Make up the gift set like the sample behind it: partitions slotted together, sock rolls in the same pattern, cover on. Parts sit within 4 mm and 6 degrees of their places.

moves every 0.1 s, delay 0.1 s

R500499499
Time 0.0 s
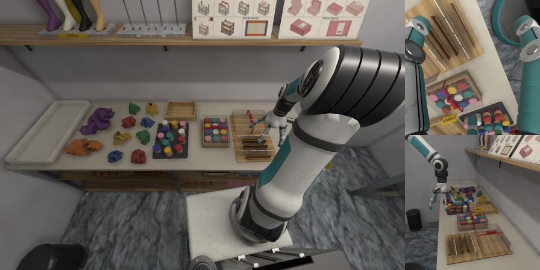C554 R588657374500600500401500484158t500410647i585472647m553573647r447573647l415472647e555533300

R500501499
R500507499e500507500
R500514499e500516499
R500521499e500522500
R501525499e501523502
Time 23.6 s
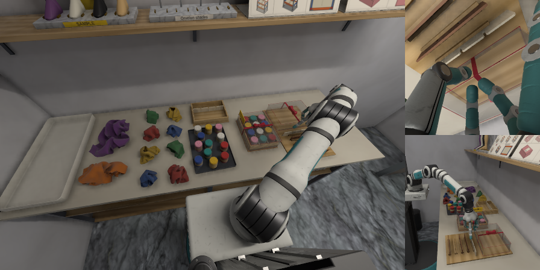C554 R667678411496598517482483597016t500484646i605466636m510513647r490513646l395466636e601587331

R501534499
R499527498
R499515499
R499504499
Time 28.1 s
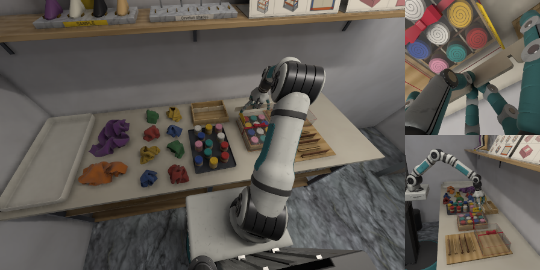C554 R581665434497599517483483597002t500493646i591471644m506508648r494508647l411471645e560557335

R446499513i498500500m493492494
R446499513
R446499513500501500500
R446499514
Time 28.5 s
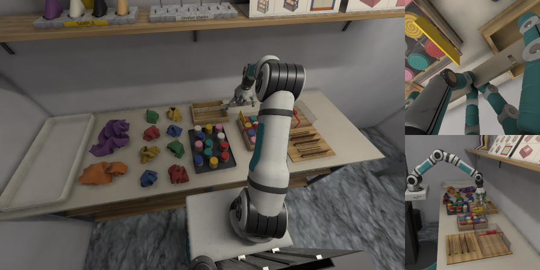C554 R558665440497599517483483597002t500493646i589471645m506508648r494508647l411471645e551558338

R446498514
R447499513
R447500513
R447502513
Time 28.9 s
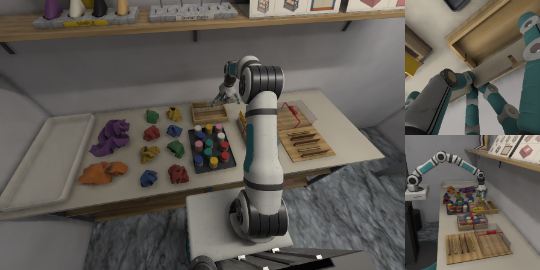C554 R532665446498599517484483597002t500493646i589471645m506508648r494508647l411471645e538563342

R452513512
R461526510
R477536506
R490539502
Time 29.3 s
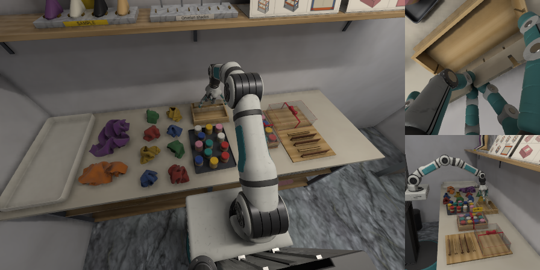C554 R516673451498599517484483597002t500493646i589471645m506508648r494508647l411471646e532570346

R499536500
R501528499
R502515499
hold
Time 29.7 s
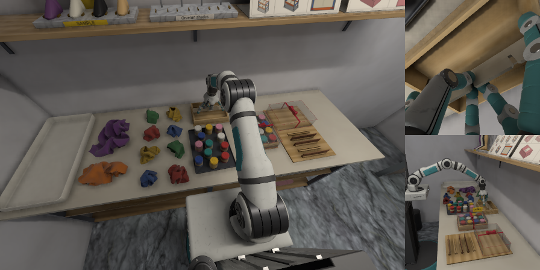C554 R514688451497599517484483597002t500493646i589471645m506508648r494508647l411471646e530579351

R501499499
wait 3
R502499499i500500501r508493494
hold
R502498499
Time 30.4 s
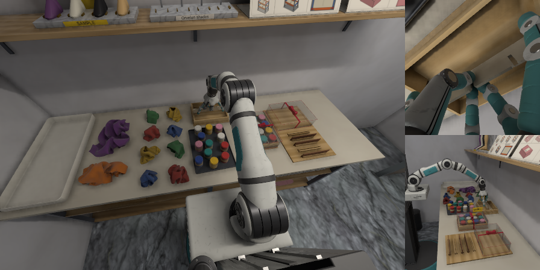C554 R515688451497599517484483597002t500493646i590471645m506508648r494508647l411471646e530579351

hold
hold
hold
R501501500498501499500
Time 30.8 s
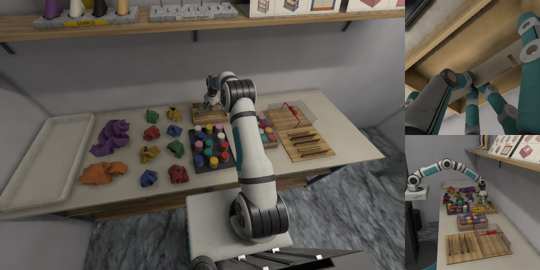C554 R515688451497599517484483597002t500493646i589471645m506508648r494508647l411471646e530579351

R501503500495501498500
R501505500494501497500
R501504500495501497500
R501504500
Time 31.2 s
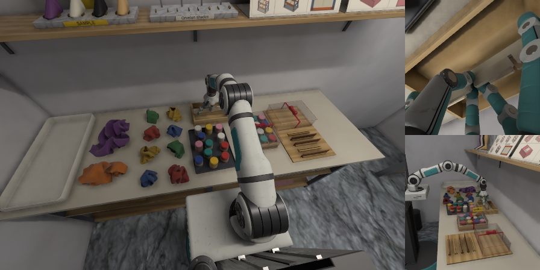C554 R515690451501599510485490598002t500493646i589471645m506508648r494508647l411471646e530583353

R501504499499500500500
R500504498
R499502499
R499503499
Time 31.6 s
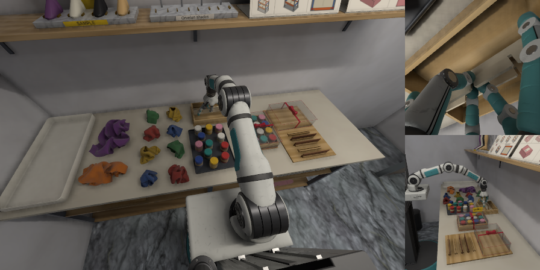C554 R515692451502600508485492599002t500493646i589471645m506508648r494508647l411471646e529587354

R500505499
R502509499500500502500
R503512499500500504500
R503515499
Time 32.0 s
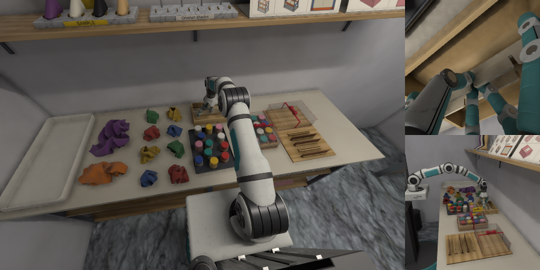C554 R515695451500600508485492599002t500493646i589471645m506508648r494508647l411471646e529588354

R502516499
R501513499
R501510499
R501505500
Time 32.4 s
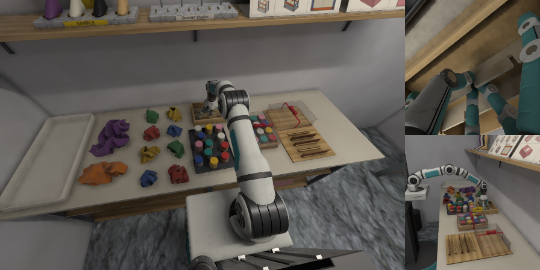C554 R515702451498600508485492599002t500493646i589471645m506508648r494508647l411471646e530592356

R501502499
hold
Rt500509495m493493494r506492494
hold
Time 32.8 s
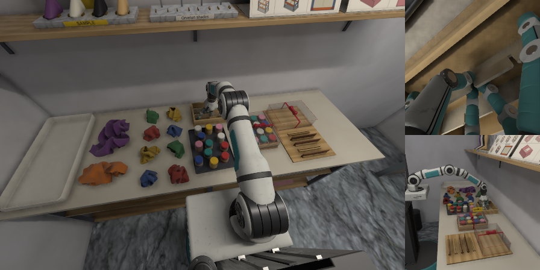C554 R515703451498600508485491599002t500493646i589471645m506508648r494508647l411471646e530593356

hold
Rt500504497m497496497r504496497
Rt500499500m500499500r500499500
Rm501500500r499500500
Rt500499500
Rm500501500r500501500
